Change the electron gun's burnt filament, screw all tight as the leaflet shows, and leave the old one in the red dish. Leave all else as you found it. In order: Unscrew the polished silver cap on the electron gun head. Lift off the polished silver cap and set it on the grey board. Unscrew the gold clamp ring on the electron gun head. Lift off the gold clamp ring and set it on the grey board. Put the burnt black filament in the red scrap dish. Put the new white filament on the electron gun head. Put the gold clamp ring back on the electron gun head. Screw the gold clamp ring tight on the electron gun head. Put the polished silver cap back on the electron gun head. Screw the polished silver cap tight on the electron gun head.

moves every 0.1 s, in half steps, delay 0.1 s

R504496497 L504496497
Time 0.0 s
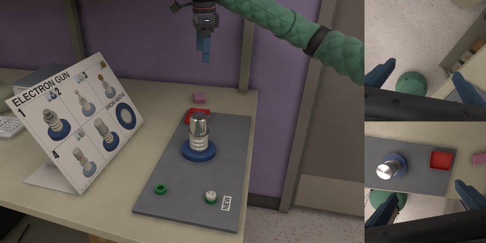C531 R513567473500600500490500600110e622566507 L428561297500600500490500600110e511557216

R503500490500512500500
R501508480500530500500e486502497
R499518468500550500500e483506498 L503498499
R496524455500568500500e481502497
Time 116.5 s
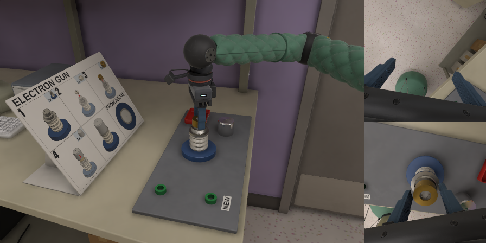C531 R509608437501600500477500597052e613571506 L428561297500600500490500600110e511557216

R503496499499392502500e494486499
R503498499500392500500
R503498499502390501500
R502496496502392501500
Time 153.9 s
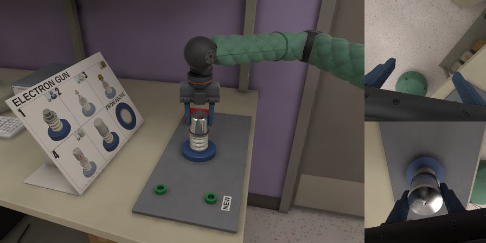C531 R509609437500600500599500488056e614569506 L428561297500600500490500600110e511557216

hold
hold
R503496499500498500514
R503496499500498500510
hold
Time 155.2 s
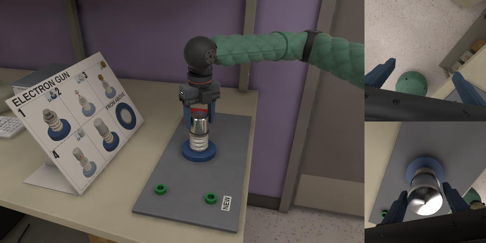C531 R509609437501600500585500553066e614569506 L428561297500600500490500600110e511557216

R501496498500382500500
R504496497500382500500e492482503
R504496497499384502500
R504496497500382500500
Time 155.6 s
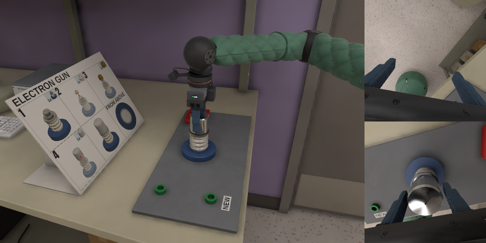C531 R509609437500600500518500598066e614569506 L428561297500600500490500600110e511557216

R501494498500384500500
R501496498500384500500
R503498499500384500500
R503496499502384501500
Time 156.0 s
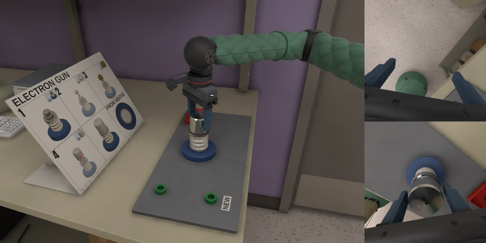C531 R509609437501600500438501579066e614568506 L428561297500600500490500600110e511557216

R503496499502382501500
R503496499500384500500
R503496499500386500500e493484501
R503496499500384500500
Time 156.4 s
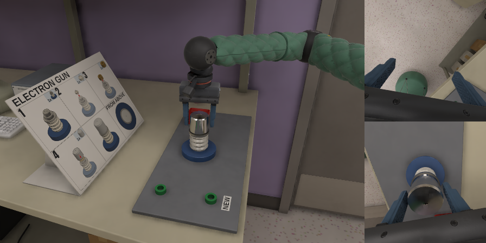C531 R509609437500600500402500517066e614569506 L428561297500600500490500600110e511557216

R502498496500382500500
R501496498500384500500
R503496499500382500500
R503496499500386500500
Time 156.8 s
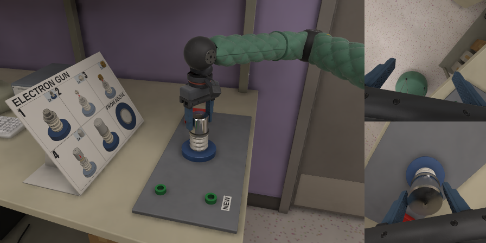C531 R509609437500600500421500438066e614568506 L428561297500600500490500600110e511557216

R504496497500384500500
R502496496500392500500
R503498499500430500500
R503496499499472502500
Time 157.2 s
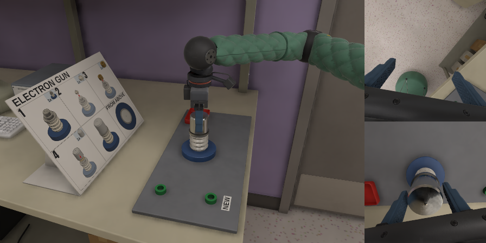C531 R509609437500600500501500400066e614569506 L428561297500600500490500600110e511557216

hold
R501496498500500500460
R501496498500500500460
R503496499500500500460
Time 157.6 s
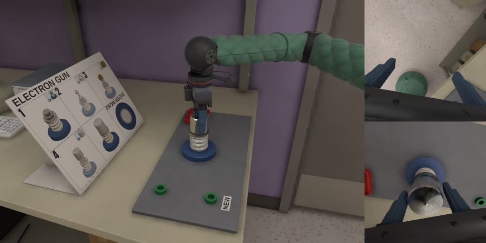C531 R509609437500600500513500401066e614569506 L428561297500600500490500600110e511557216

hold
R503496499500500500490
R503496499500500500490
R503496499500508500490
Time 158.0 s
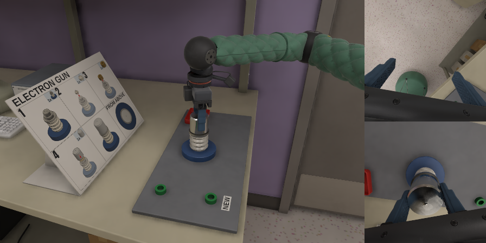C531 R509609437500600500513500401055e614570506 L428561297500600500490500600110e511557216

R503496499500546500500e490478502
R503496499500588500500
R503496499500614500500
R503496499500620500500
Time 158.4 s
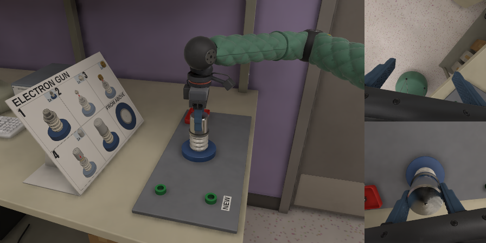C531 R509609437500600500472500404055e614568506 L428561297500600500490500600110e511557216

R503496499500616500500
R503496499500616500500
R503496499500618500500
R503496499500616500500
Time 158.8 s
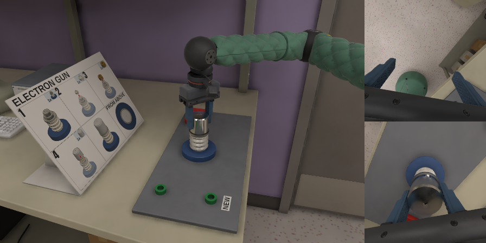C531 R509609437500600500410500457055e614569506 L428561297500600500490500600110e511557216

R503496499500614500500
R503496499500618500500
R503496499500616500500e489486499
R503496499500618500500
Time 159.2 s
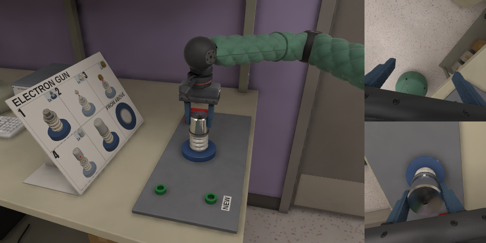C531 R509609437500600500407500537055e614569506 L428561297500600500490500600110e511557216

R503496499500618500500
R503496499500618500500
R503496499500618500500e490482502
R503496499500616500500
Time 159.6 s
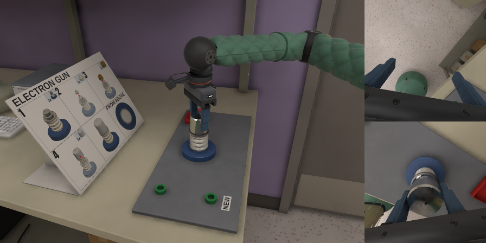C531 R509609437500600500466500594055e614569506 L428561297500600500490500600110e511557216

R503496499500618500500
R503496499500618500500
R503496499500616500500
R503496499500616500500
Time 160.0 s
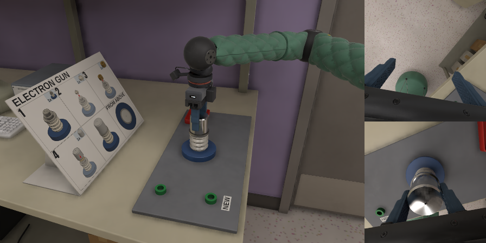C531 R509609437500600500547500589055e614568506 L428561297500600500490500600110e511557216

R503496499500618500500
R503496499500616500500
R503496499500618500500
R503496499500610500500e489484499
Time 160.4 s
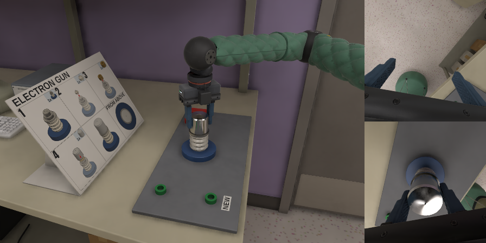C531 R509609437500600500597500524055e614569506 L428561297500600500490500600110e511557216

R503496499500570500500
hold
hold
hold
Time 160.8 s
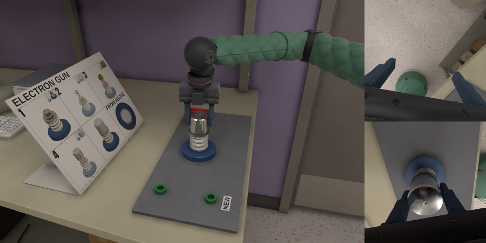C531 R509609437500600500599500483055e614569506 L428561297500600500490500600110e511557216

R503496499500500500514
R503496499500500500511
hold
hold
R504496497500492500500
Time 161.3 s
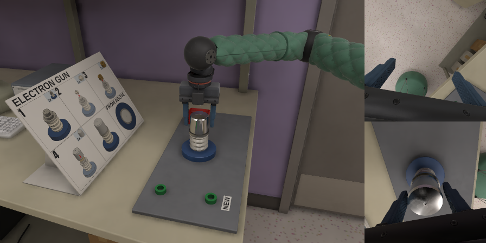C531 R509609437500600500599500483066e614569506 L428561297500600500490500600110e511557216

R502496496500454500500
R502496496500412500500
R503496499500388500500
R503496499500382500500
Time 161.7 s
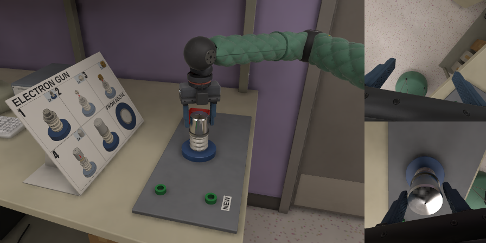C531 R509609437500600500597500524066e614569506 L428561297500600500490500600110e511557216

R503496499500382500500
R503496499500384500500e490480502
R503496499500384500500
R502498496500382500500
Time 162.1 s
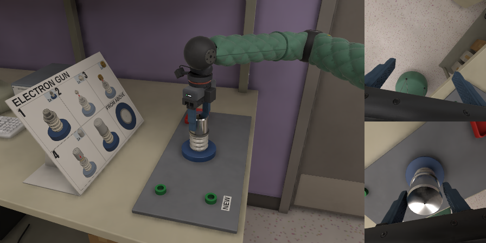C531 R509609437501600500547500588066e614569506 L428561297500600500490500600110e511557216

R501496498499384502500
R501496498500384500500
R503496499500384500500
R503496499500386500500
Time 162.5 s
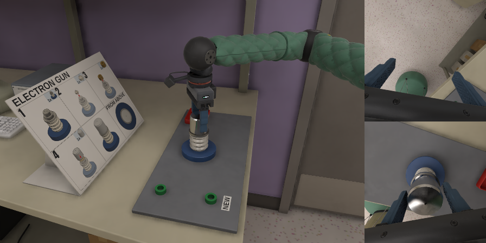C531 R509609437501600500465500594066e614568506 L428561297500600500490500600110e511557216

R503496499500386500500
R503496499502384501500
R502496496499386502500
R502496496500384500500e492482503
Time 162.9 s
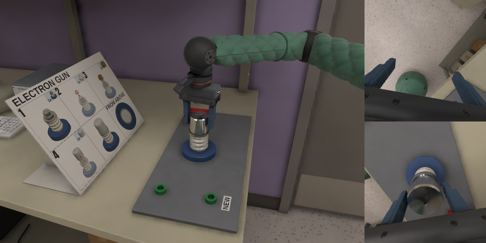C531 R509609437500600500407500537066e614569506 L428561297500600500490500600110e511557216

R503496499500384500500
R503496499500382500500
R503496499500384500500
R503496499500386500500
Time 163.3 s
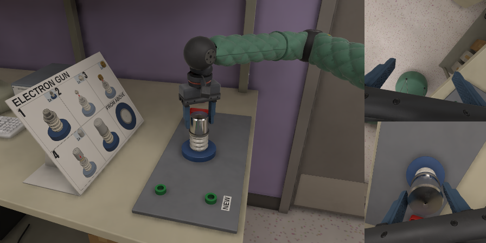C531 R509609437501600500410500455066e614568506 L428561297500600500490500600110e511557216

R501496498499386502500
R501496498499382502500
R504498497500384500500
R504496497500390500500
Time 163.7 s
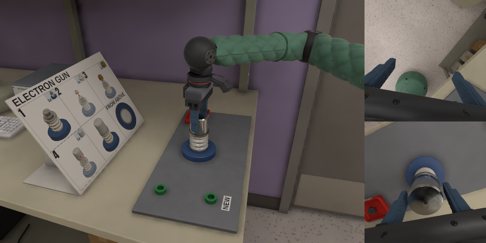C531 R509609437500600500472500404066e614569506 L428561297500600500490500600110e511557216

R503496499500430500500e489484499
R503496499500474500500
hold
R501496498499500502460
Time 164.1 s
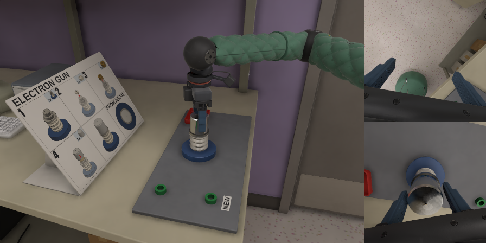C531 R509609437501600500514500401066e614569506 L428561297500600500490500600110e511557216

R501496498501500503460
R503496499502500501460
R503496499500500500460
R503496499500508500490
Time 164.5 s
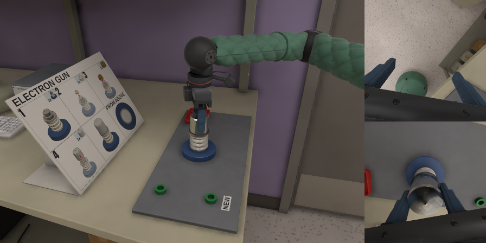C531 R509609437500600500514500401055e614569506 L428561297500600500490500600110e511557216

R503496499500548500490
R503496499500590500490
R504496497500610500500
R504496497500616500500
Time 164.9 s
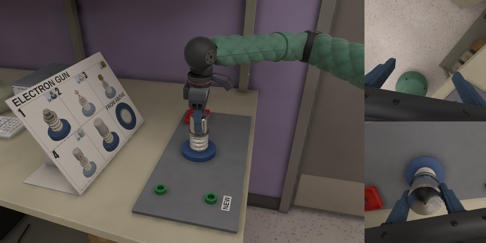C531 R509609437500600500482500402055e614569506 L428561297500600500490500600110e511557216

R504496497500614500500e490480502
R503496499500616500500
R503496499500618500500
R503496499500616500500
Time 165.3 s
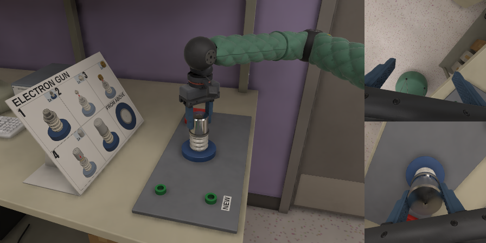C531 R509609437500600500410500457055e614568506 L428561297500600500490500600110e511557216

R503496499500614500500
R504496497500616500500
R504496497500616500500
R503496499500614500500
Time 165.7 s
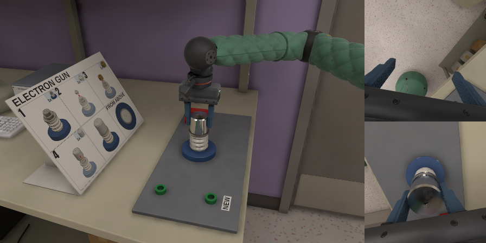C531 R509609437500600500408500538055e614569506 L428561297500600500490500600110e511557216

R503496499500616500500
R503496499500614500500
R503496499500616500500e490480502
R503496499500614500500
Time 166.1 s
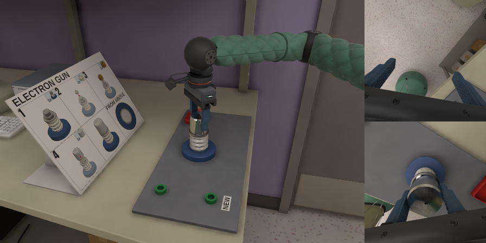C531 R509609437500600500465500594055e614569506 L428561297500600500490500600110e511557216

R503496499500620500500
R503496499500620500500
R503496499500616500500
R503496499500616500500
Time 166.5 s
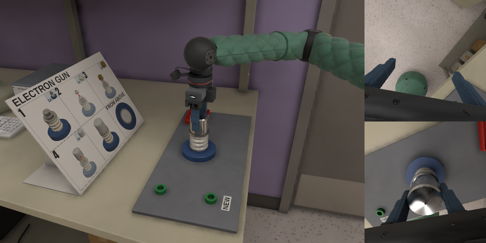C531 R509609437500600500548500588055e614568506 L428561297500600500490500600110e511557216

R503496499500614500500
R503496499500614500500
R503496499500616500500
R503496499500610500500
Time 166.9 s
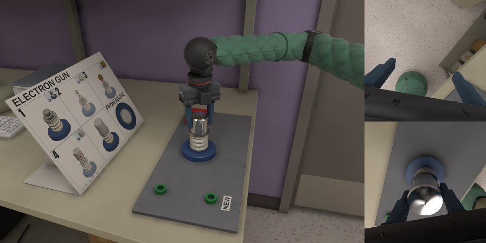C531 R509609437500600500597500525055e614569506 L428561297500600500490500600110e511557216

R503496499500572500500
hold
R503496499500504500500
hold
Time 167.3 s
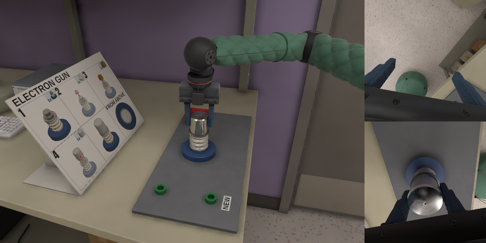C531 R509609437500600500599500483055e614569506 L428561297500600500490500600110e511557216

R503496499500500500514
R503496499500500500511
hold
hold
R502496496500492500500
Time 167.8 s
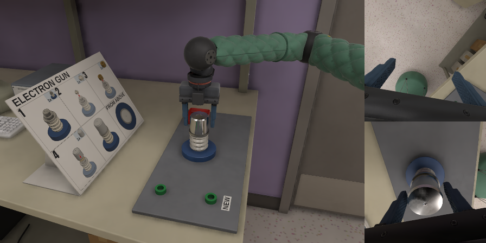C531 R509609437500600500598500482066e614570506 L428561297500600500490500600110e511557216

R502496496500452500500e490478502
R503496499502410501500
R503498499502390501500
R503496499500384500500
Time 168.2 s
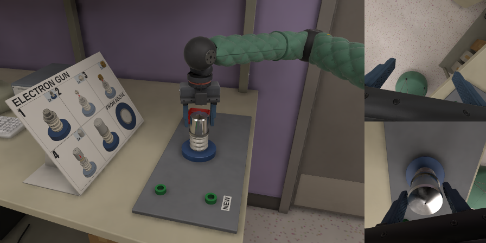C531 R509609437500600500599500515066e614568506 L428561297500600500490500600110e511557216

R503496499500384500500
R503496499500384500500
R502496496500384500500
R502496496500384500500
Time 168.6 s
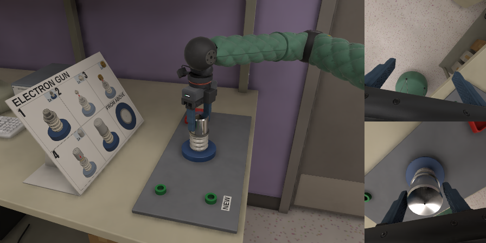C531 R509609437500600500564500577066e614569506 L428561297500600500490500600110e511557216

R503496499500384500500
R503496499500386500500
R503496499500384500500e490478502
R503496499500384500500
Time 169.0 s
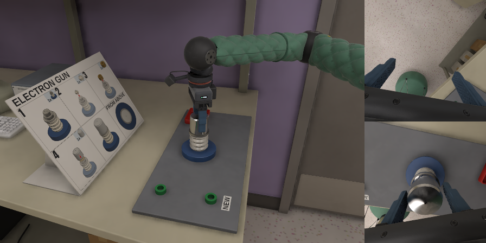C531 R509609437500600500475500597066e614570506 L428561297500600500490500600110e511557216

R504498497502382501500
R501496498502382501500
R501496498500384500500
R501496498500382500500
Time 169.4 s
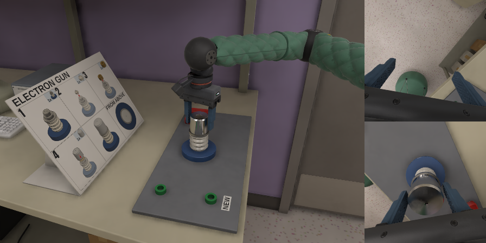C531 R509609437500600500417500556066e614568506 L428561297500600500490500600110e511557216

R503496499500384500500
R503496499500386500500
R503496499500386500500
R504496497500386500500
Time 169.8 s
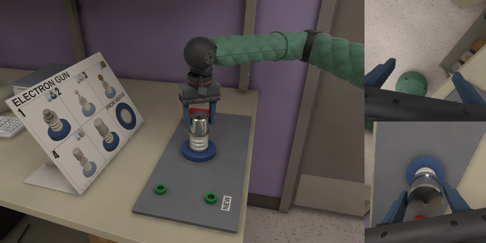C531 R509609437501600500406500465066e614569506 L428561297500600500490500600110e511557216

R504496497499384502500
R501496498499384502500e493486501
R503498499500386500500
R503496499500390500500
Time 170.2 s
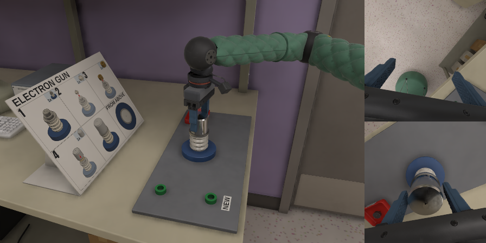C531 R509609437500600500462500408066e614569506 L428561297500600500490500600110e511557216

R501494498500430500500
R501496498500474500500
hold
R503498499500500500460
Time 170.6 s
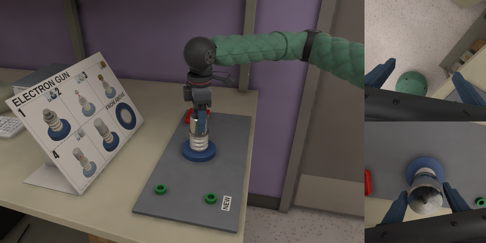C531 R509609437501600500513500401066e614568506 L428561297500600500490500600110e511557216

R503496499502500501460
R504496497502500501460
R503496499500500500460
R503496499500508500490
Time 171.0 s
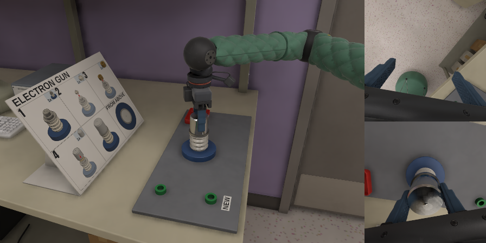C531 R509609437500600500514500401055e614569506 L428561297500600500490500600110e511557216

R503496499500546500490
R503496499500586500490
R503496499500610500500
R503496499500612500500
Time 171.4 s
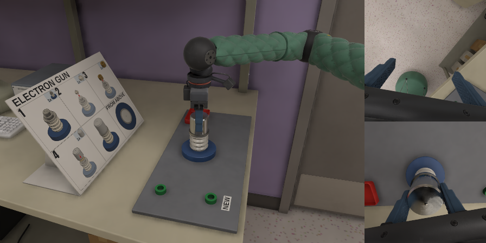C531 R509609437501600500483500401055e614569506 L428561297500600500490500600110e511557216

R503496499500612500500
R503496499502614501500e490480502
R503496499502612501500
R503496499500612500500
